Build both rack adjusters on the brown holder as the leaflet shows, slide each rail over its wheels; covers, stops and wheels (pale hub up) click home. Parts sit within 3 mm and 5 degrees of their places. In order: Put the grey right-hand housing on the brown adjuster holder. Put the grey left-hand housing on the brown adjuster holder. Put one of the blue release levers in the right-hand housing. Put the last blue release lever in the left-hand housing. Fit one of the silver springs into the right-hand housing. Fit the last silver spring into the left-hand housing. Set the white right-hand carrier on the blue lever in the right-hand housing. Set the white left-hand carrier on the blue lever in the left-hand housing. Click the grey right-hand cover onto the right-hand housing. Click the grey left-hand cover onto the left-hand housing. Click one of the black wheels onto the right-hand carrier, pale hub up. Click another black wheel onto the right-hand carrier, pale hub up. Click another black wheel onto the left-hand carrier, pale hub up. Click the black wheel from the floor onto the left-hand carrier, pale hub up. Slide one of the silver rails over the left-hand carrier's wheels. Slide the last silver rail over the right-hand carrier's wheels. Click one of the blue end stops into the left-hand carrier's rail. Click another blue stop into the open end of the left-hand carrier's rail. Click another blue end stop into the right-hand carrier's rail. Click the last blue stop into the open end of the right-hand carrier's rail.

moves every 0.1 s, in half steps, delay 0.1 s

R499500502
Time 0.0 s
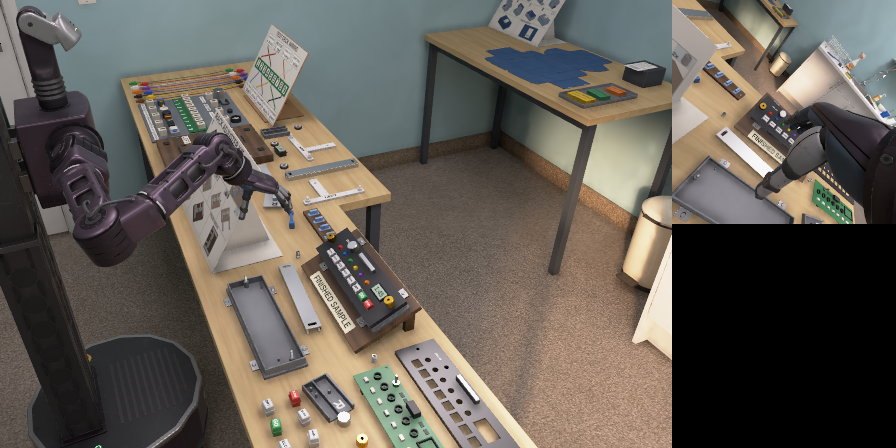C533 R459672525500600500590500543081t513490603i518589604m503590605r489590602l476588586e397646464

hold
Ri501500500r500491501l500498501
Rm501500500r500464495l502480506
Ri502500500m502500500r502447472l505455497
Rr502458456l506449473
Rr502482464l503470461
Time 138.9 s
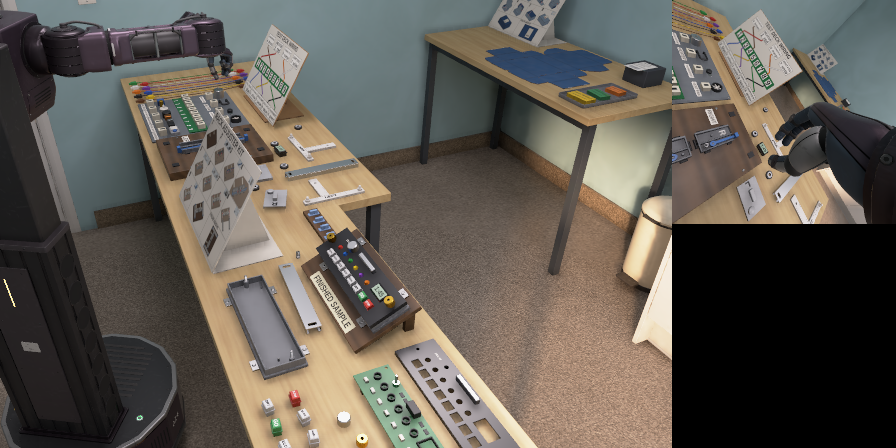C533 R410654692503600505560494580021t513523604i520556606m506556605r492533555l482533550e420602607

B446463500
B444461500
B442459500
B441459500
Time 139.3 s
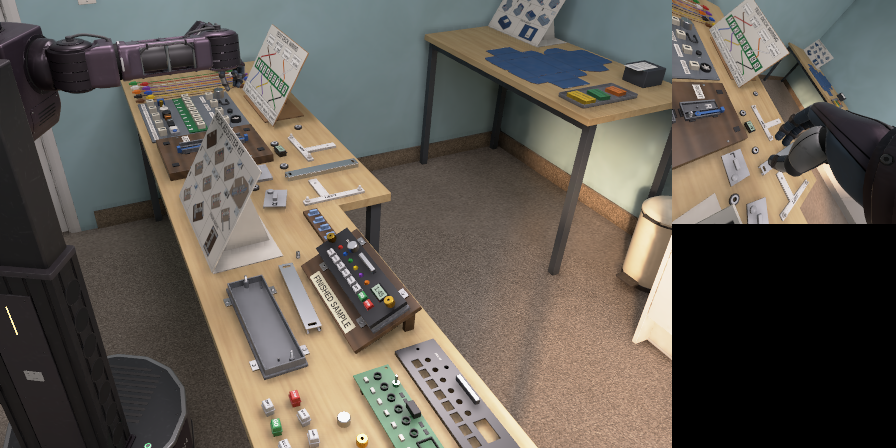C533 R423654667503600505560494580021t513523604i520556606m506556605r492533555l482533550e433602583

B440458500
B440459500
B440459500
B442460500
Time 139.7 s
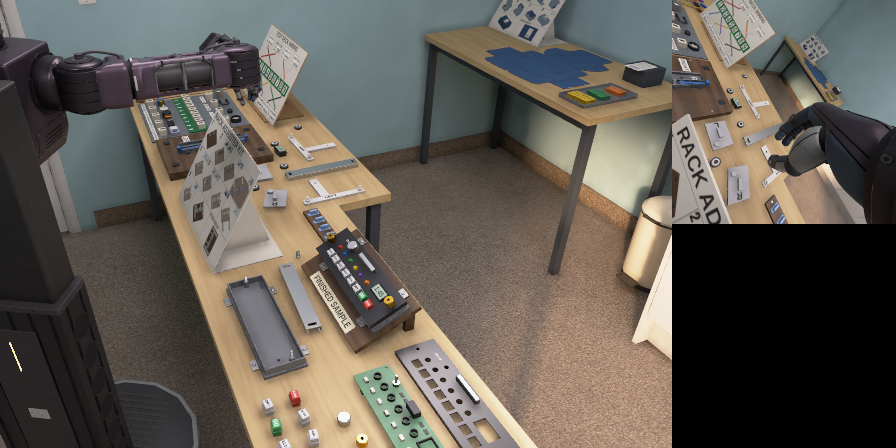C533 R439654635503600505560494580021t513523604i520556606m506556605r492533555l482533550e451602548

B444461501
B447463501
B449465500
B452467500
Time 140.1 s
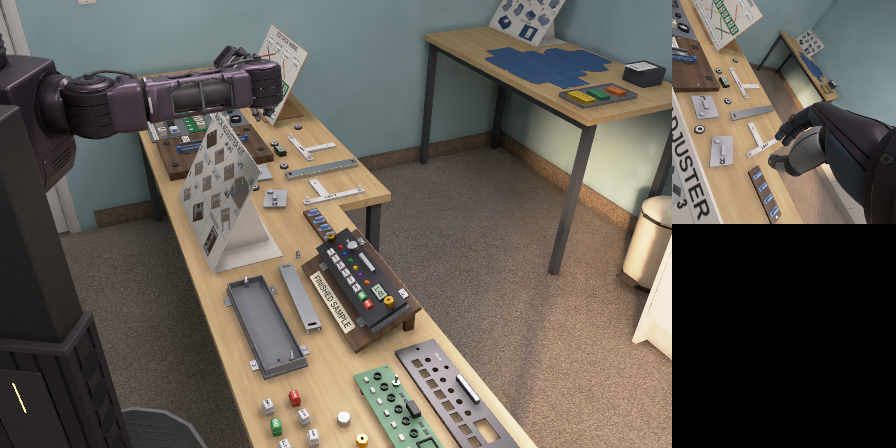C533 R451654612503600505560494580021t513523604i520556606m506556605r492533555l482533550e461602529

B457470500
B461473500
B466477500
B471480500
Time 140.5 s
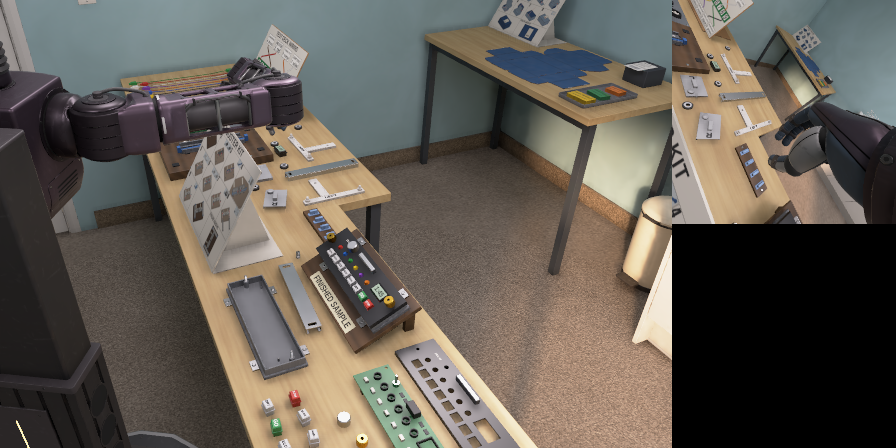C533 R463654590503600505560494580021t513523604i520556606m506556605r492533555l482533550e474602505

B477484500
B482488500
B488492500
B494496500
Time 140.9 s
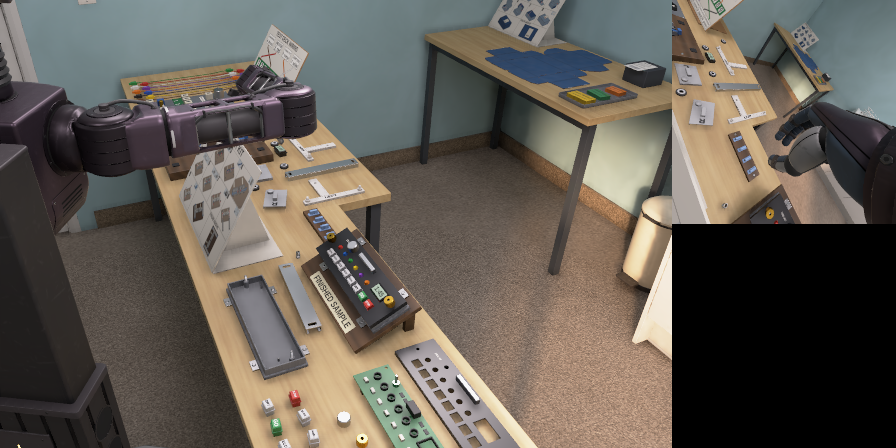C533 R468654580503600505560494580021t513523604i520556606m506556605r492533555l482533550e478602497

hold
hold
hold
hold
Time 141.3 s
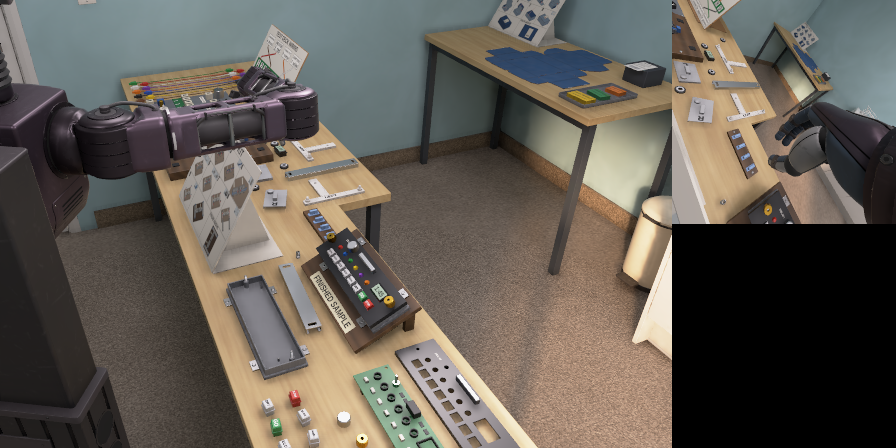C533 R468654579503600505560494580021t513523604i520556606m506556605r492533555l482533550e479602496

hold
hold
hold
R499518490500492500500
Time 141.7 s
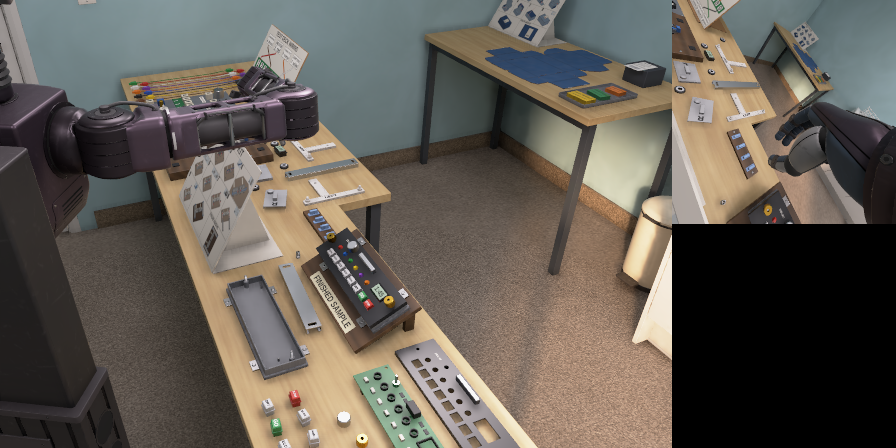C533 R469654579503600505560494580021t513523604i520556606m506556605r492533555l482533550e479602496

R504538478498482501500
R509562466496472501500
R512578459497464503500
R512592455497460503500
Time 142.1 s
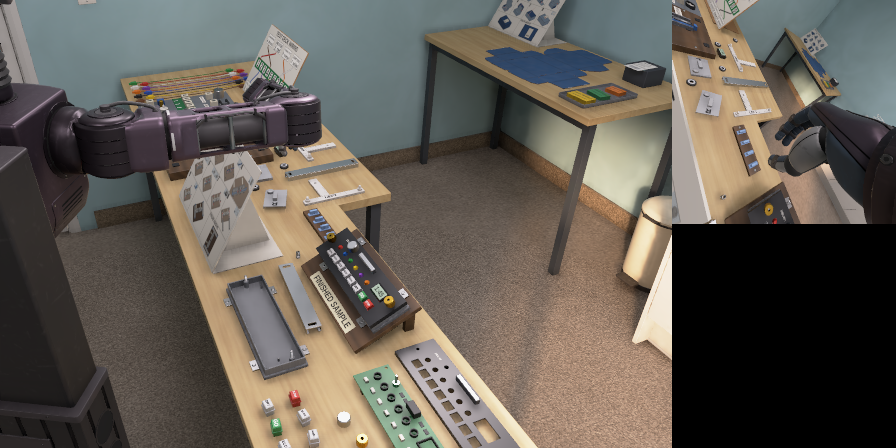C533 R470664575502600503547496588021t513523604i520556606m506556605r492533555l482533550e482606489

R512600455496460501500
R510604460498466501500
R507610465498470501500e497528497
R506606476498478501500
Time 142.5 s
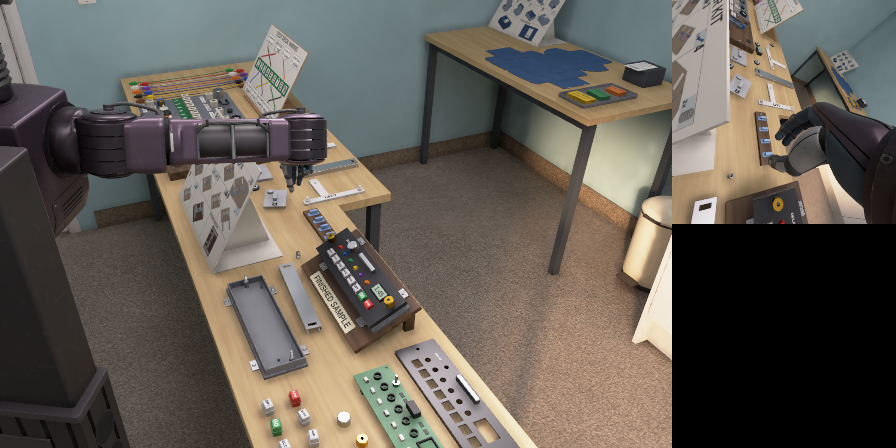C533 R473685566500600501522499598021t513523604i520556606m506556605r492533555l482533550e483612485

R504602484498486501500
R501590489498492501500
R498572494
R498552499
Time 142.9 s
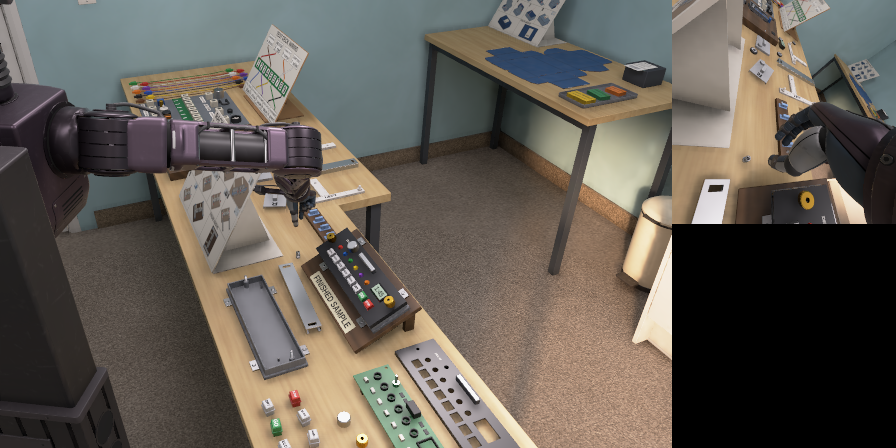C533 R474706563500600499512501599021t513523604i520556606m506556605r492533555l482533550e479620489

R498538499
R498520499
hold
hold
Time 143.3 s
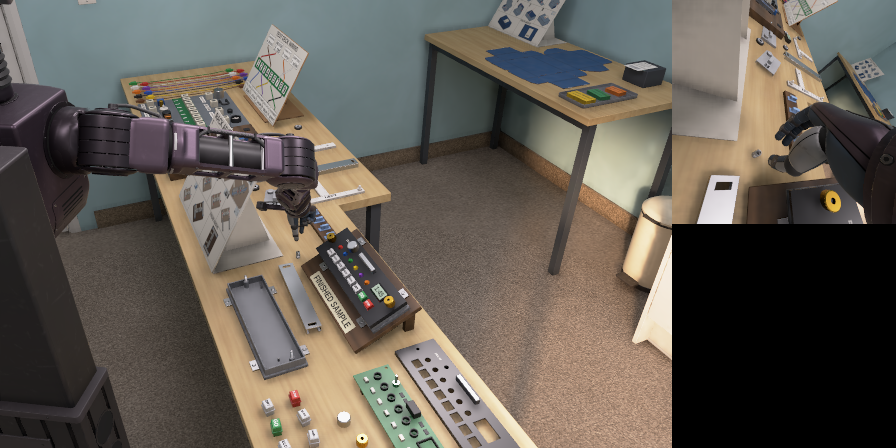C533 R473713563500600500512500599021t513523604i520556606m506556605r492533555l482533550e477624490

hold
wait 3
R497514505502500499500
R494530508
R494546508
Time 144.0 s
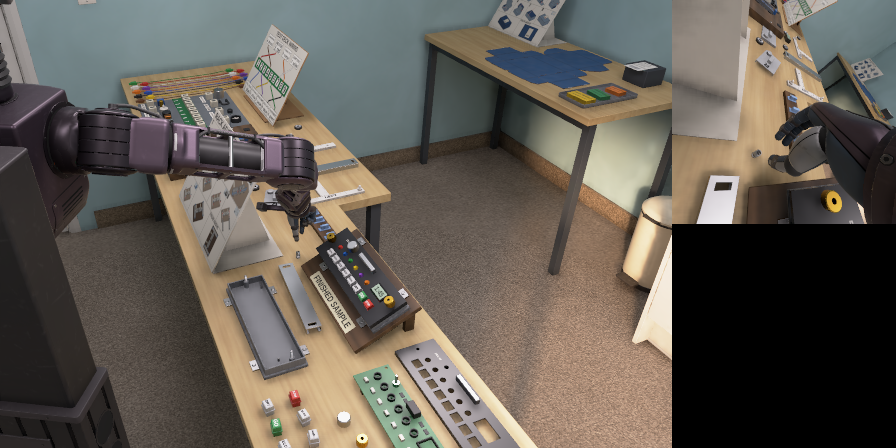C533 R473714563500600500512500599021t513523604i520556606m506556605r492533555l482533550e477625490

R495554505
R497550503
R498538501
R498524499
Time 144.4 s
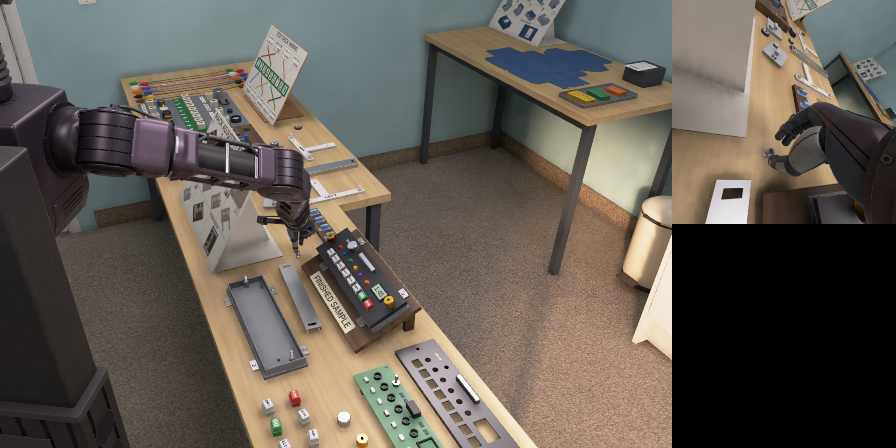C533 R473725565500600500512500599021t513523604i520556606m506556605r492533555l482533550e470634495

R498514499
hold
R499500498
hold
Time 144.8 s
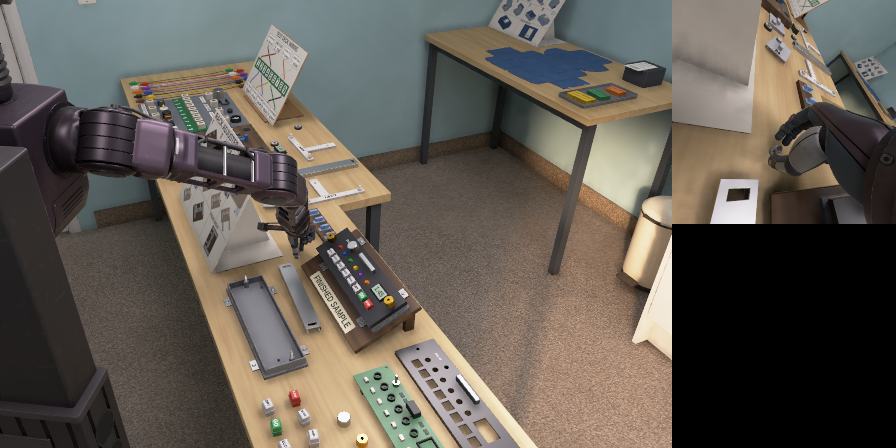C533 R473728565500600500512500599021t513523604i520556606m506556605r492533555l482533550e469635496

hold
Rt500505500i500494500m500495500
hold
Rt500505500i500494500m500495500
Rt500504500i500493500m500495500
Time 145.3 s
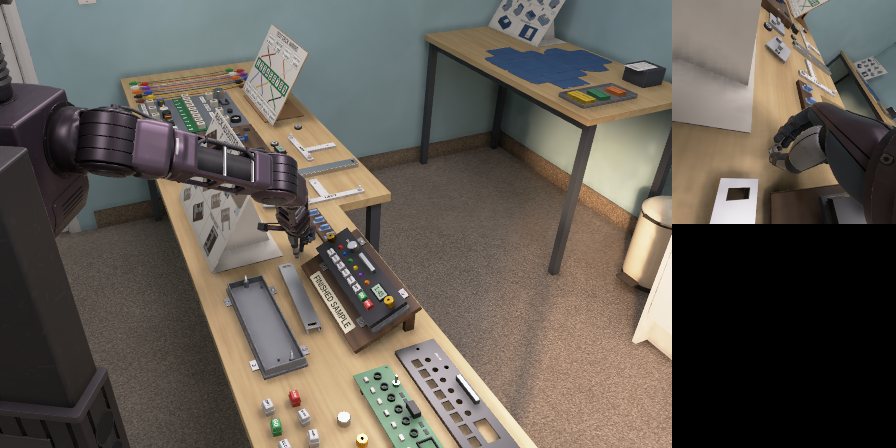C533 R473728564500600500512500599011t513527604i520550606m506551605r492533555l482533550e469636495

Rt500504500i500494500m500495500
Rt500504500i500493499m500494500
Rt500501500i500497499m500498500
Rt500506498i499496498m499498498l500500499
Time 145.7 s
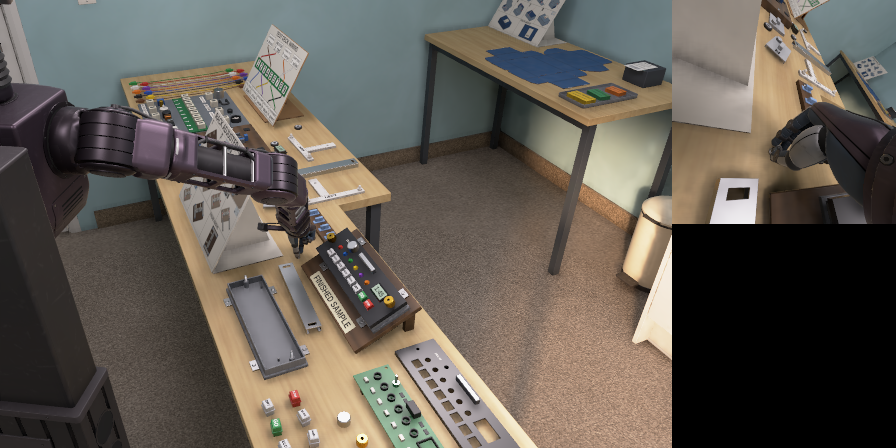C533 R473728564500600500512500599005t513528605i520545606m506546606r492533555l482533550e469635495

Rt501511496i498495498m499497497r499501498l500500498
Rt502513495m499496497r500500497l501500498
Rt502511496i499494498m500495498l501501498
Ri499493497r500500498l501501498
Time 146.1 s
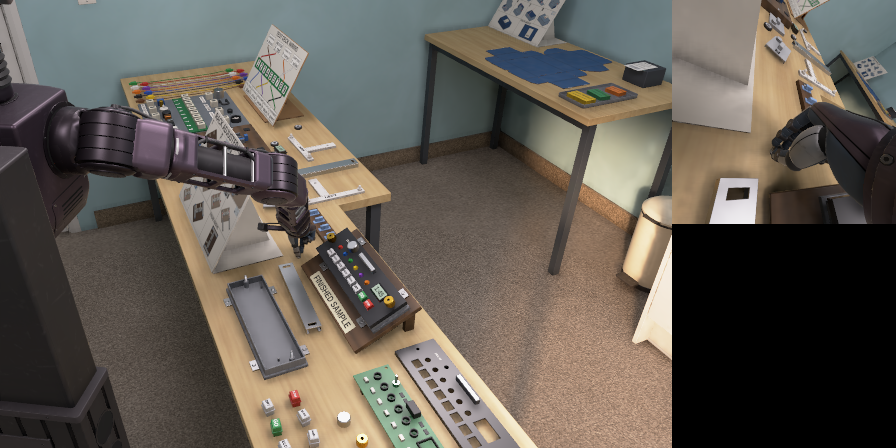C533 R473728564500600500512500599003t513531604i520545606m505547605r492534553l482533548e469635495

Rt501509497i498492497r500500498l500500498
Rr500500498l500500498
Ri498495498r500500498l500500498
hold
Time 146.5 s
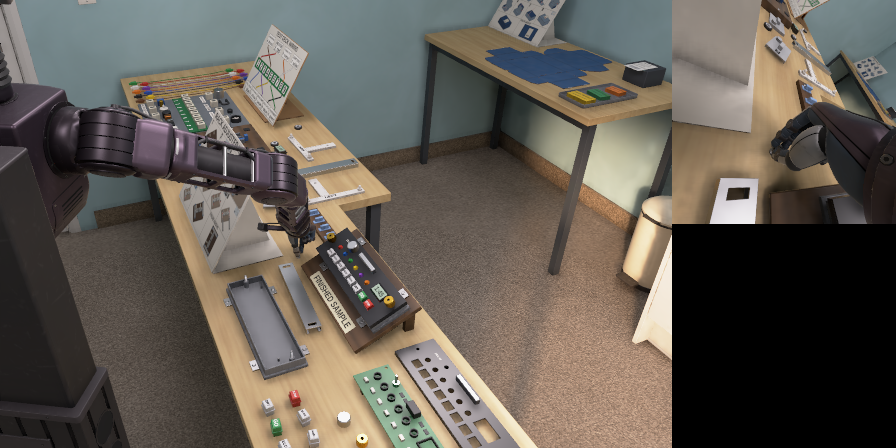C533 R473728564500600500512500599002t513531604i520543605m505547605r492533550l482533545e469636495

Rr500501498l500501498
Rl501499500
Ri499497499m500496498
hold
Rl501499501
hold
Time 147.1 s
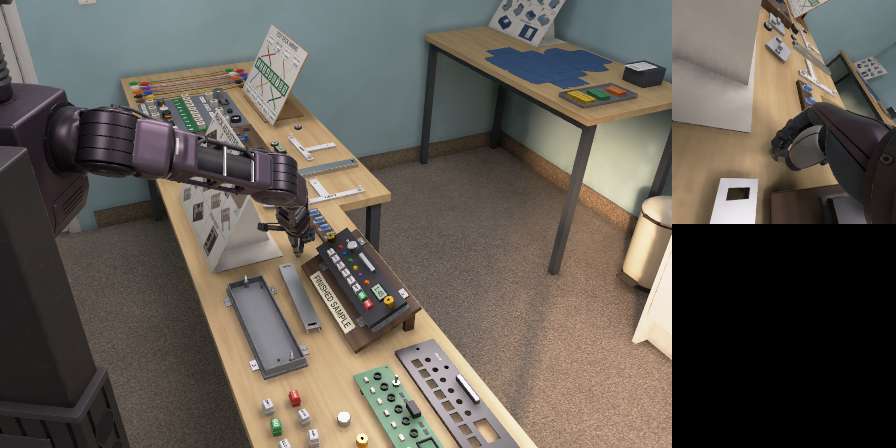C533 R473728564500600500512500599002t513531604i520544606m505548606r492534548l483532545e469636495

Ri499495498
hold
hold
hold
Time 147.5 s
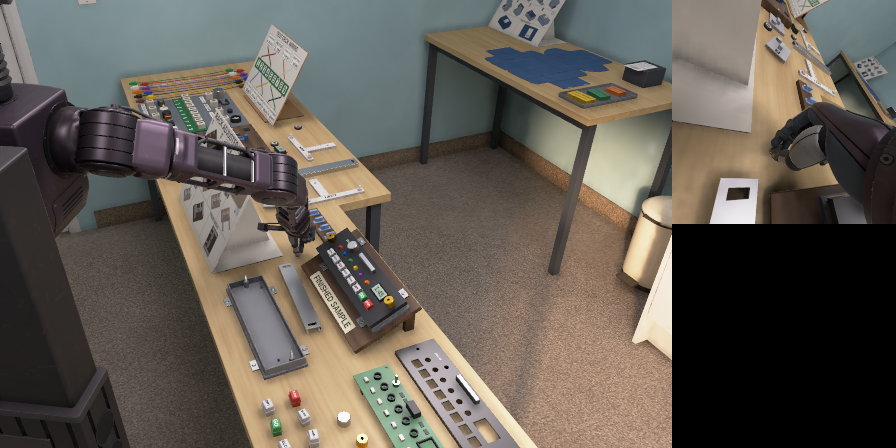C533 R473728564500600500512500599002t513532604i521543605m506548606r492534548l483532545e469636495

hold
R498478499
R498452499
R498424499
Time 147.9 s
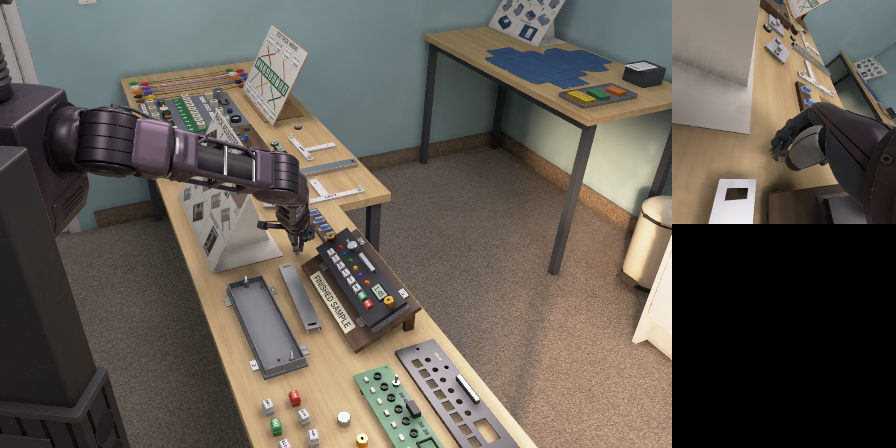C533 R473724565500600500512499599001t513532604i521543605m506548606r492534548l483532545e471632494

R498406499e543428482
R498392499
R498384499
R497382497
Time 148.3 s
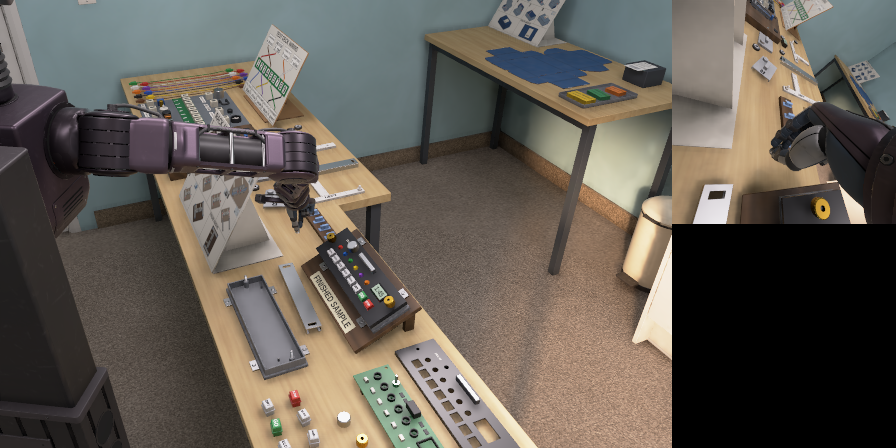C533 R473705565501600501512499599001t513532604i521543605m506548606r492534548l483532545e478621490

R497380497
R496380499
R496380501
R498380499
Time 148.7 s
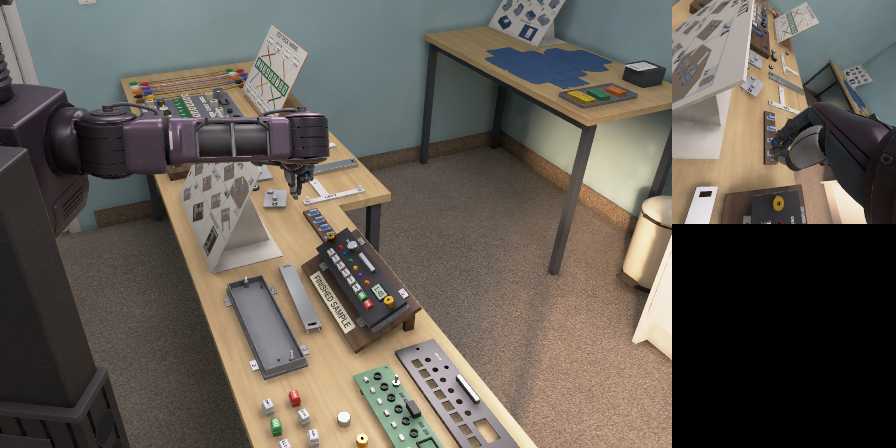C533 R473677565500600501512499599001t513532604i521543605m506548606r492534548l483532545e484606481

R498380499
R496384499e507464479
R496390501
R498406501
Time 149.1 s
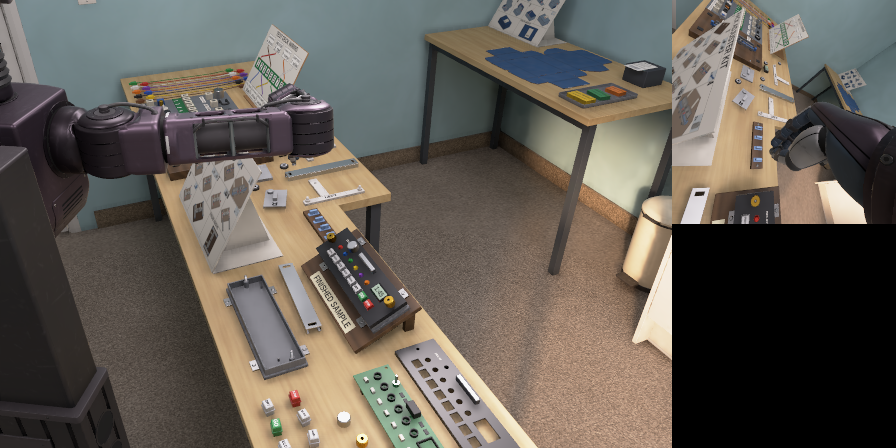C533 R473653564500600501512499599001t513532604i521543605m506548606r492534548l483532545e486599476

R498422501
R498440501
R498458501
R498478499
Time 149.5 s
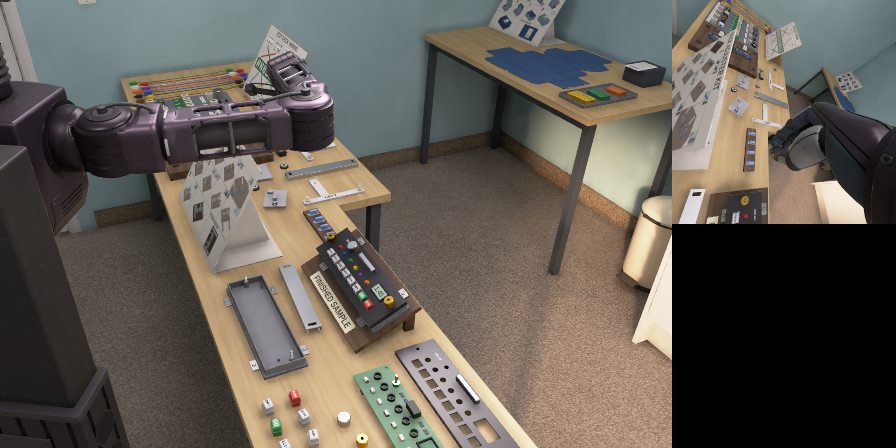C533 R473640564500600501512499599001t513532604i521543605m506548606r492534548l483532545e486596476

hold
hold
hold
B499500501
B496500504
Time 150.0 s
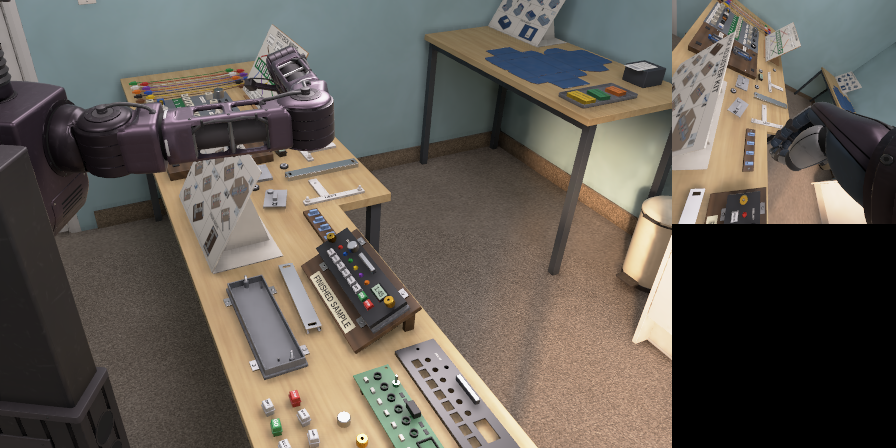C533 R473639564500600500512500599001t513532604i521543605m506548606r492534548l483532545e486596475

B491500508
B486499513
B481499518
B476499522
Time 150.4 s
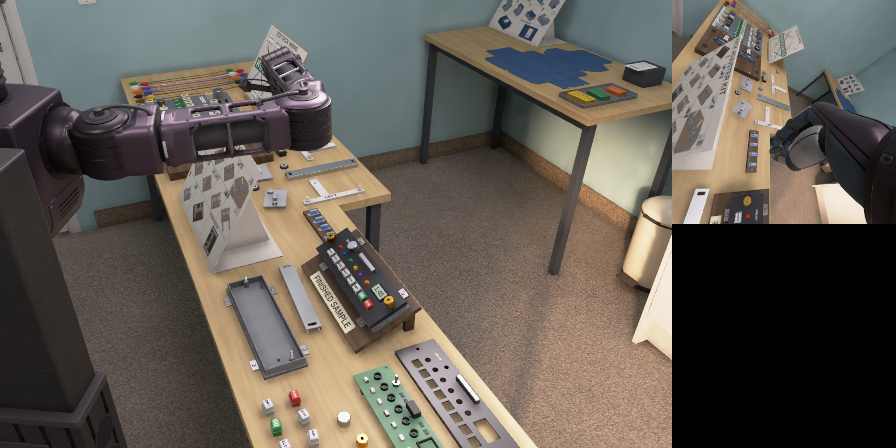C533 R469639563500600500509500600001t513532604i521543605m506548606r492534548l483532545e485596475

B471499526
B467498530
B463498534
B459497538
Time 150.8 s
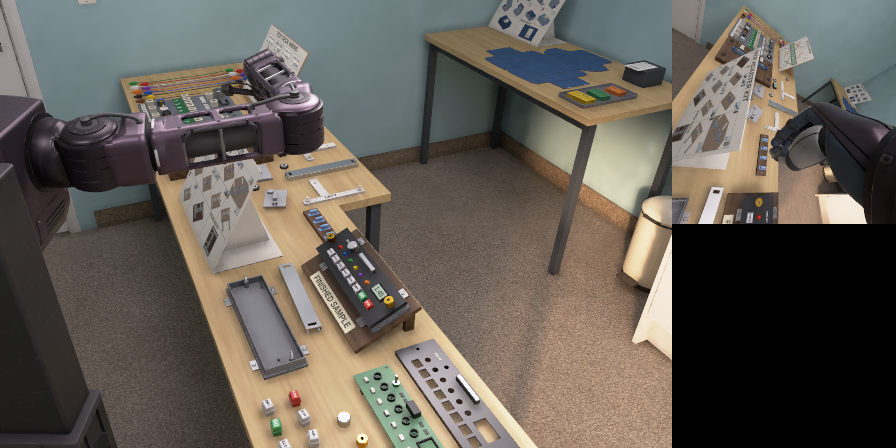C533 R458639558500600500501500600001t513532604i521543605m506548606r492534548l483532545e482596472

B454497542
B450497545
B447496548
B444495551
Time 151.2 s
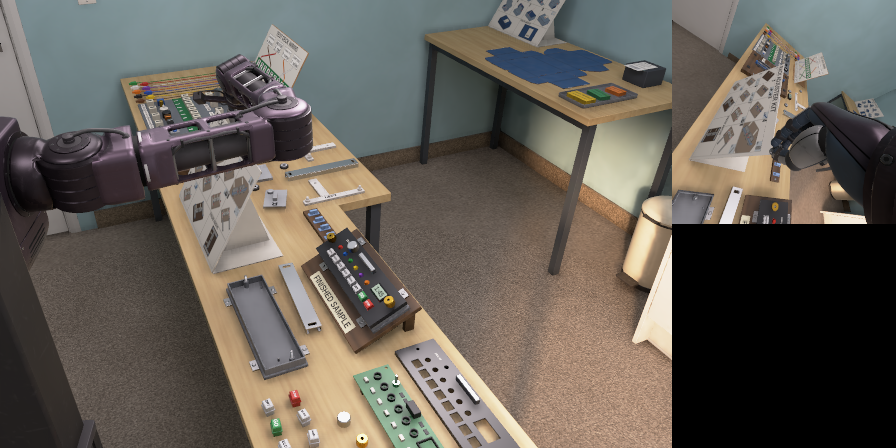C533 R443639548500600500488500599001t513532604i521543605m506548606r492534548l483532545e478596466

B441495555
B438495557
B435495560
B433494562
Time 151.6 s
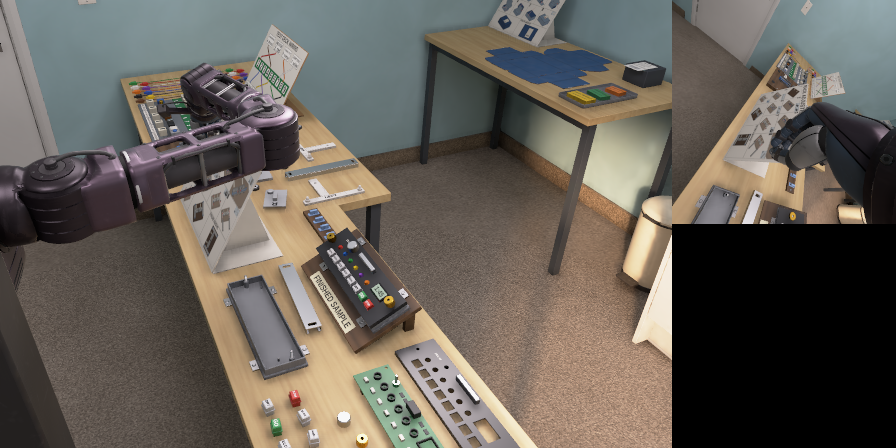C533 R425639534500600500472500596001t513532604i521543605m506548606r492534548l483532545e473596458

B432494563
B429494565
B428494566
B427493567
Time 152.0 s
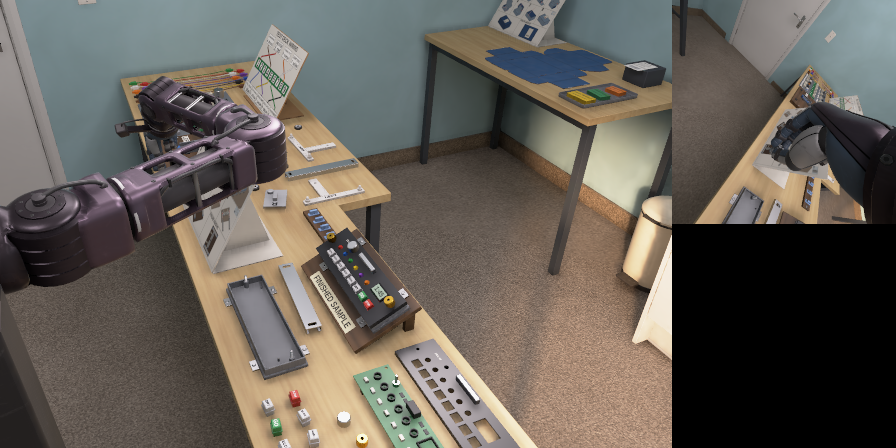C533 R405639510500600500452500588001t513532604i521543605m506548606r492534548l483532545e468596445

B427493568
B425493570
B425493569
B425493569
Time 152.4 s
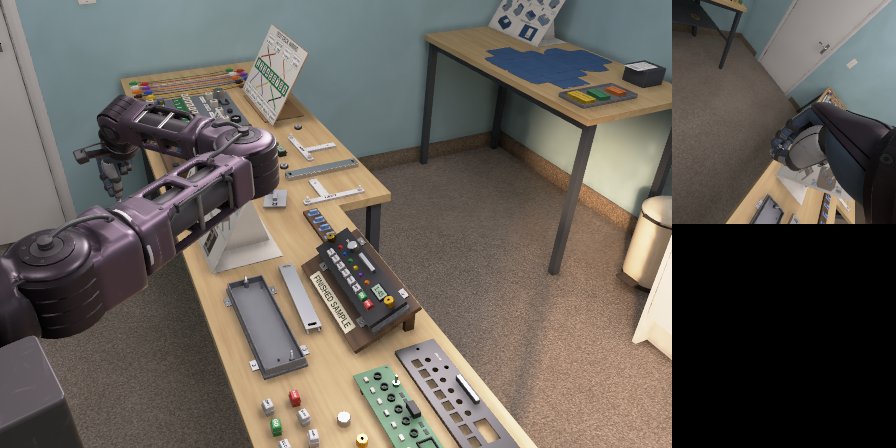C533 R393639487500600500437500577001t513532604i521543605m506548606r492534548l483532545e467596437

B427494567
B426494568
B428493566
B429493565
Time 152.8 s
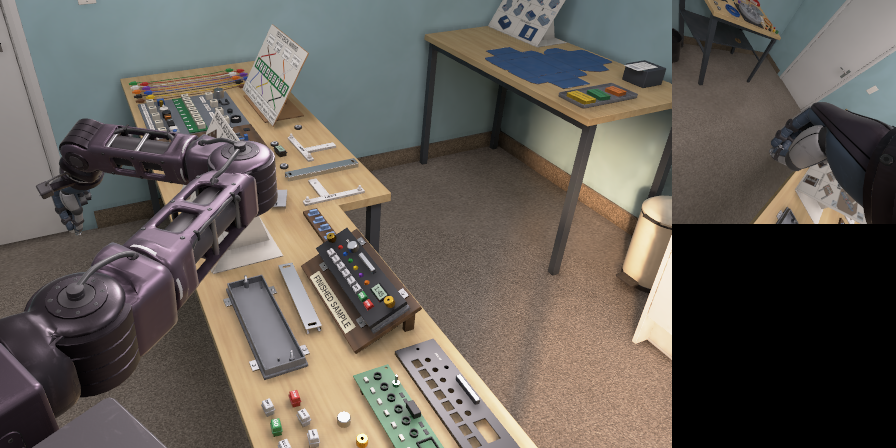C533 R385639459500600500422500563001t513532604i521543605m506548606r492534548l483532545e467596425

B432494563
B433494562
B436495560
B438495557
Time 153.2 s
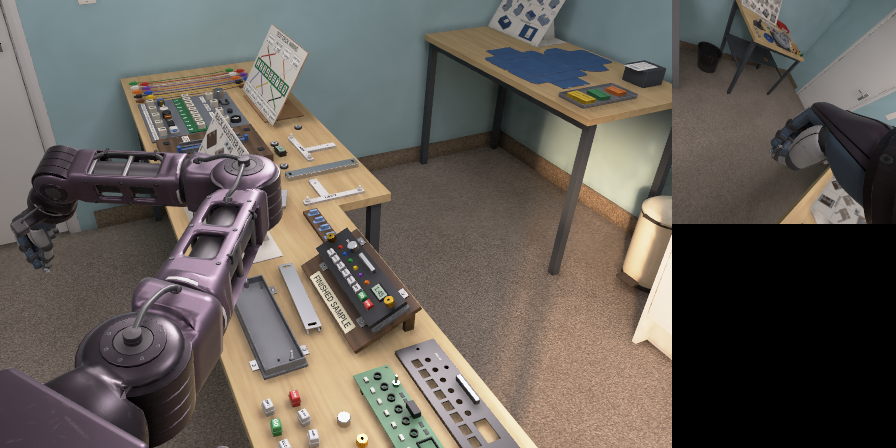C533 R383639433500600500412500547001t513532604i521543605m506548606r492534548l483532545e470596414

B441495554
B445496551
B448497548
B451497545
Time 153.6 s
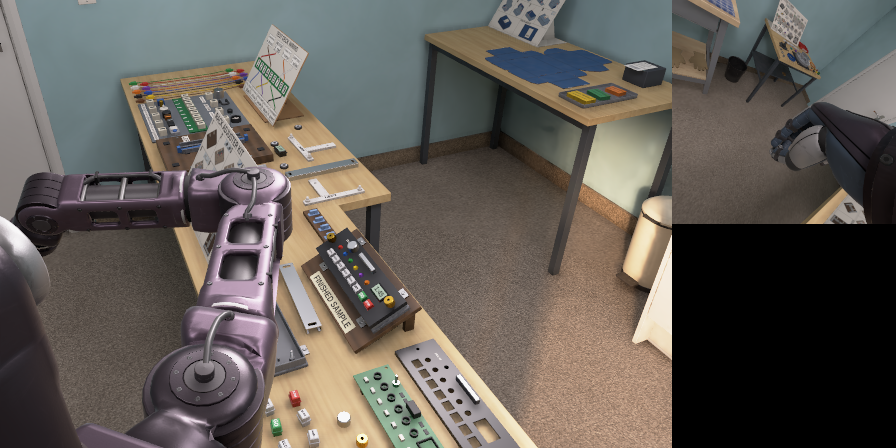C533 R385639410499600500405499533001t513532604i521543605m506548606r492534548l483532545e474596406

B455497541
B459497538
B463498533
B467498530
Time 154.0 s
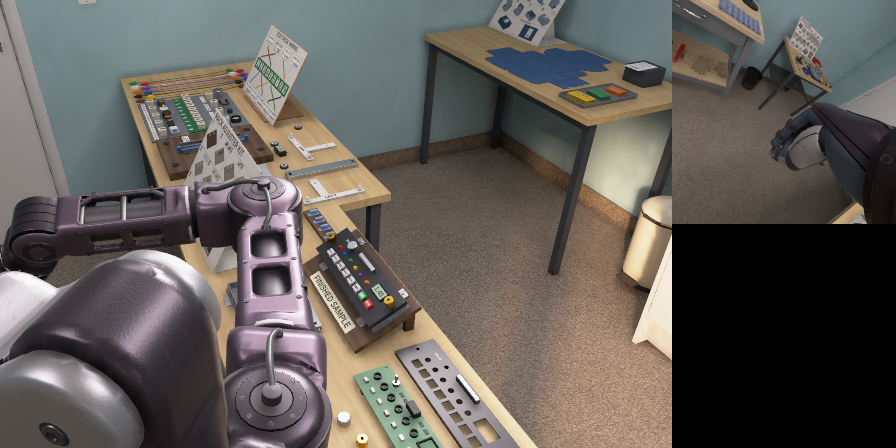C533 R388639394499600500402499521001t513532604i521543605m506548606r492534548l483532545e477596400

B473498525
B477499521
B482499517
B487499512
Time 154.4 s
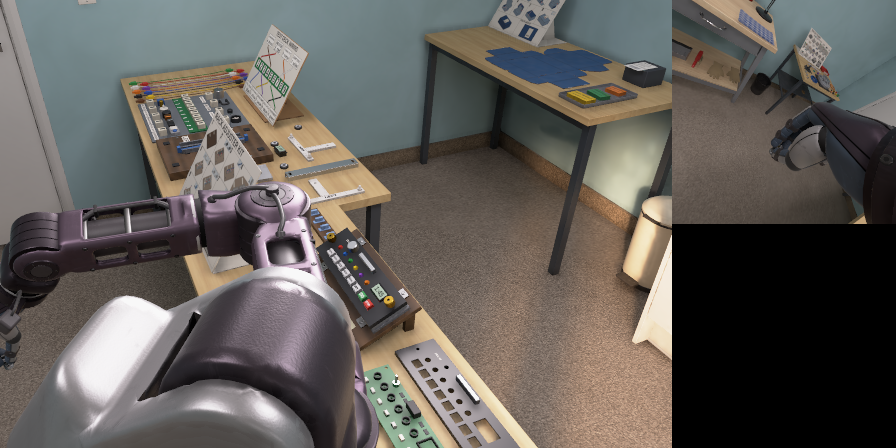C533 R392639383499600500401499513001t513532604i521543605m506548606r492534548l483532545e481596396

B492500508
hold
hold
hold
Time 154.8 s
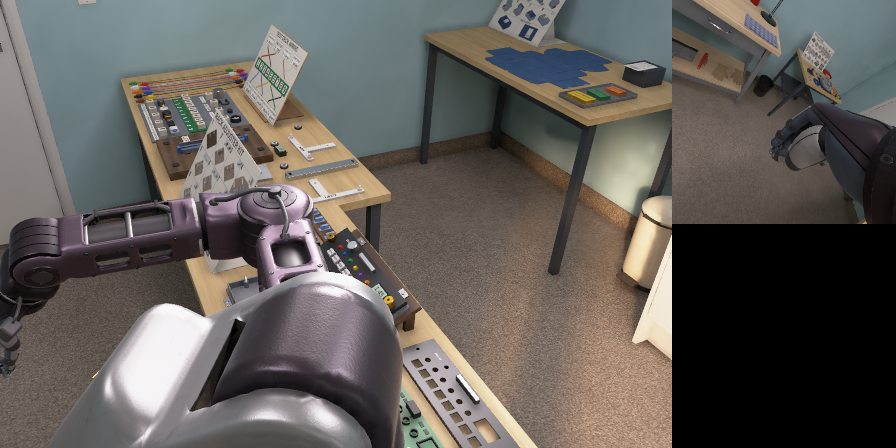C533 R392639381499600500401499512001t513532604i521543605m506548606r492534548l483532545e481596395

hold
hold
hold
hold
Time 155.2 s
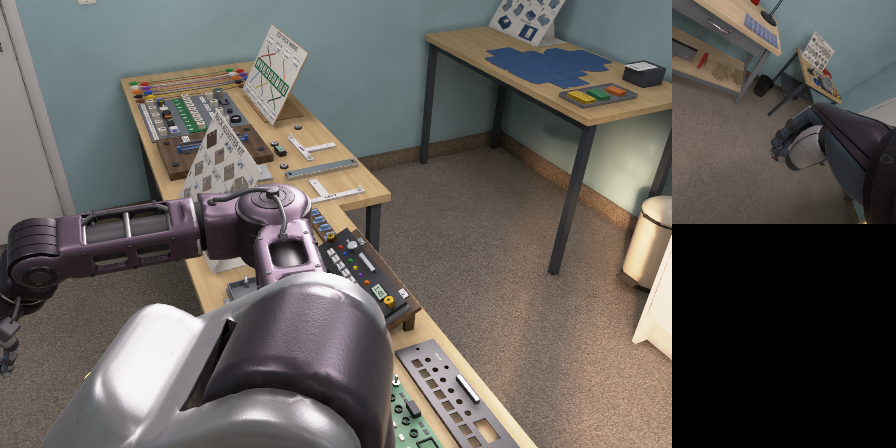C533 R392639382500600500401500512001t513532604i521543605m506548606r492534548l483532545e481596395

hold
B499499500
B496497500
B491493500
B486489500
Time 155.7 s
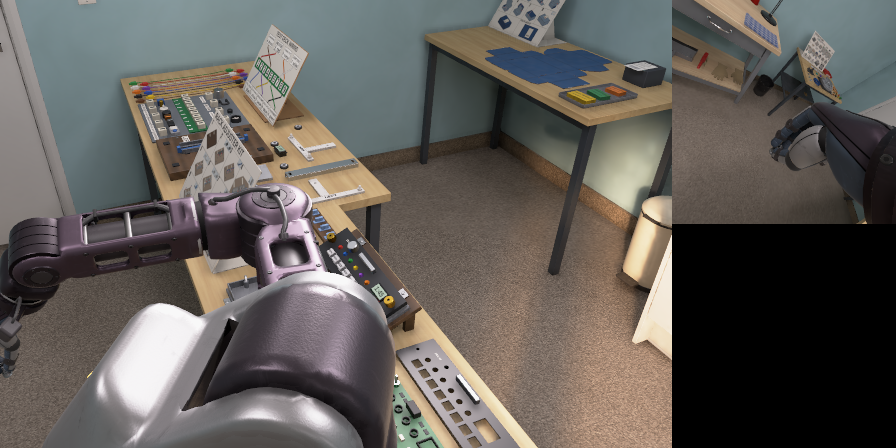C533 R393639382500600500401500512001t513532604i521543605m506548606r492534548l483532545e482596396

B481486500
B477482500
B472478500
B468475500
